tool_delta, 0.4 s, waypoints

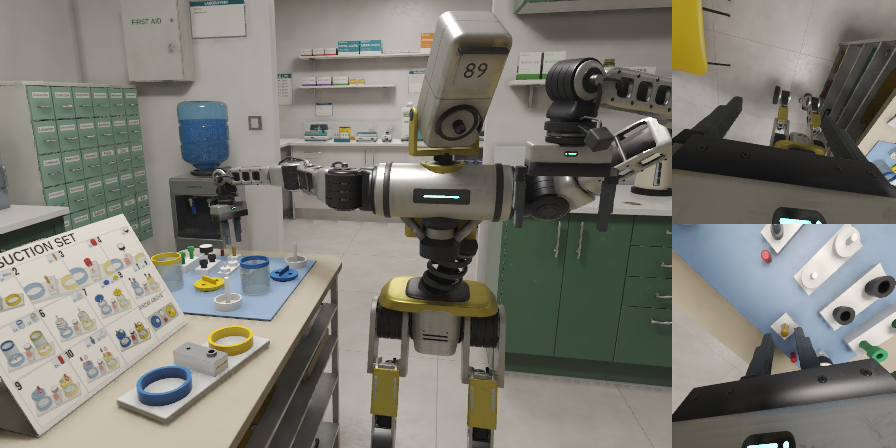R -343 443 1518, 8 99 -6, -67 0 -74, 30. L 345 188 723, 0 100 0, -98 0 22, 110. Base. Camera 520, 0 25 97, 100 1 0

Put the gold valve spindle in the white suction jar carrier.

R498500521500500500500 L500500500 B500500500
